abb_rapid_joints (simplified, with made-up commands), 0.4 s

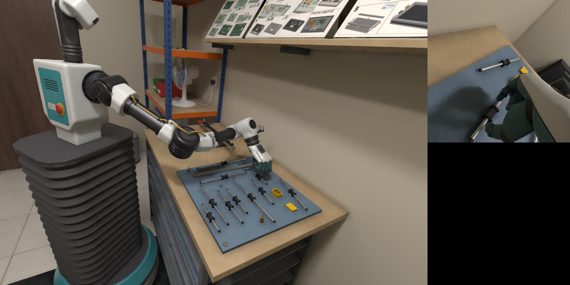R joints 10 62 74 25 -92 94, 332 -722 46, 0 0 -100, -31 -95 0, 27, tips 15 18 125, 15 76 126, 7 43 74, -10 40 66, -21 38 59. Torso joints 329. Base. Camera -477 -846 542, 82 38 -42, 46 -89 9
MoveAbsJ [10.0,62.1,73.5,24.6,-91.6,93.6], v10, fine, tool0;
g_MoveTo 26.9;
Set_thumb [15.0,17.7,124.6];
Set_index [15.3,76.0,125.6];
Set_middle [6.5,43.2,73.9];
Set_ring [-9.8,40.4,65.9];
Set_little [-20.8,38.5,59.2];
Set_torso [329.3];
Set_base [0.0,0.0,0.0];

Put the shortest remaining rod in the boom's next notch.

MoveAbsJ [10.3,60.7,72.4,23.2,-90.6,93.3], v30, fine, tool0;
g_MoveTo 26.6;
Set_thumb [14.9,17.9,124.6];
Set_index [15.3,75.9,125.6];
Set_middle [6.5,43.6,73.7];
Set_ring [-9.9,40.3,66.0];
Set_little [-20.5,38.5,59.2];
Set_base [0.2,0.1,0.0];
